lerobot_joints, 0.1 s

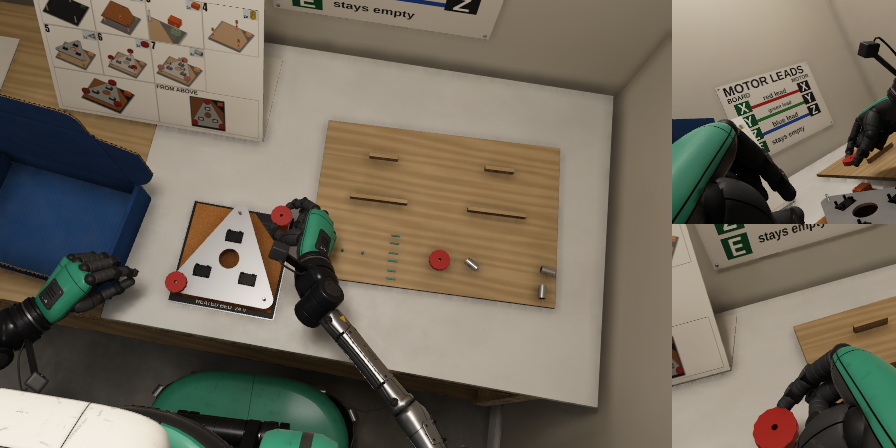R joints 6 44 -39 117 -4 -41 111, 468 -101 76, 37 67 -65, 87 -48 1, 20, tips 16 22 124, 15 69 125, 6 45 63, -10 43 56, -22 41 51. L joints -7 84 -48 131 -113 -33 172, 314 130 133, 43 -63 -65, -60 34 -73, 0, tips 15 -36 125, 16 -57 125, 6 -44 74, -10 -40 66, -22 -39 60. Torso joints 364. Base. Camera 124 -239 1146, 30 4 -95, 12 -99 0
{"right_j1.pos": 6.1, "right_j2.pos": 44.1, "right_j3.pos": -39.0, "right_j4.pos": 116.7, "right_j5.pos": -3.8, "right_j6.pos": -41.1, "right_j7.pos": 111.1, "right_grip.pos": 21, "right_thumb_x.pos": 15.6, "right_thumb_y.pos": 21.6, "right_thumb_z.pos": 124.1, "right_index_x.pos": 15.2, "right_index_y.pos": 68.8, "right_index_z.pos": 125.1, "right_middle_x.pos": 6.2, "right_middle_y.pos": 45.1, "right_middle_z.pos": 62.7, "right_ring_x.pos": -10.0, "right_ring_y.pos": 42.7, "right_ring_z.pos": 56.2, "right_little_x.pos": -22.1, "right_little_y.pos": 41.5, "right_little_z.pos": 51.1, "left_j1.pos": -7.5, "left_j2.pos": 84.2, "left_j3.pos": -48.0, "left_j4.pos": 130.8, "left_j5.pos": -112.5, "left_j6.pos": -32.9, "left_j7.pos": 171.7, "left_grip.pos": 0, "left_thumb_x.pos": 14.9, "left_thumb_y.pos": -36.3, "left_thumb_z.pos": 124.5, "left_index_x.pos": 15.9, "left_index_y.pos": -57.0, "left_index_z.pos": 125.3, "left_middle_x.pos": 6.2, "left_middle_y.pos": -43.9, "left_middle_z.pos": 74.0, "left_ring_x.pos": -9.7, "left_ring_y.pos": -40.3, "left_ring_z.pos": 66.1, "left_little_x.pos": -21.7, "left_little_y.pos": -39.3, "left_little_z.pos": 59.9, "t1.pos": 364.0, "forward.pos": 0.0, "left.pos": 0.0, "turn_left.pos": 0.0}

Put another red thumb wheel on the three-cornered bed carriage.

{"right_j1.pos": 13.0, "right_j2.pos": 41.5, "right_j3.pos": -44.8, "right_j4.pos": 112.8, "right_j5.pos": 2.3, "right_j6.pos": -38.3, "right_j7.pos": 104.3, "right_grip.pos": 6, "right_thumb_x.pos": 16.4, "right_thumb_y.pos": 32.7, "right_thumb_z.pos": 122.2, "right_index_x.pos": 16.5, "right_index_y.pos": 58.4, "right_index_z.pos": 122.7, "right_middle_x.pos": 6.1, "right_middle_y.pos": 45.3, "right_middle_z.pos": 63.5, "right_ring_x.pos": -10.2, "right_ring_y.pos": 43.1, "right_ring_z.pos": 56.5, "right_little_x.pos": -21.5, "right_little_y.pos": 41.7, "right_little_z.pos": 51.8, "left_j1.pos": -7.5, "left_j2.pos": 84.1, "left_j3.pos": -48.1, "left_j4.pos": 130.6, "left_j5.pos": -112.8, "left_j6.pos": -32.8, "left_j7.pos": 171.8, "left_grip.pos": 0, "left_thumb_x.pos": 15.1, "left_thumb_y.pos": -35.8, "left_thumb_z.pos": 124.4, "left_index_x.pos": 15.5, "left_index_y.pos": -57.3, "left_index_z.pos": 125.3, "left_middle_x.pos": 6.2, "left_middle_y.pos": -43.7, "left_middle_z.pos": 74.3, "left_ring_x.pos": -9.8, "left_ring_y.pos": -40.3, "left_ring_z.pos": 66.2, "left_little_x.pos": -21.5, "left_little_y.pos": -39.3, "left_little_z.pos": 60.0, "t1.pos": 364.9, "forward.pos": 0.0, "left.pos": -0.2, "turn_left.pos": 0.0}
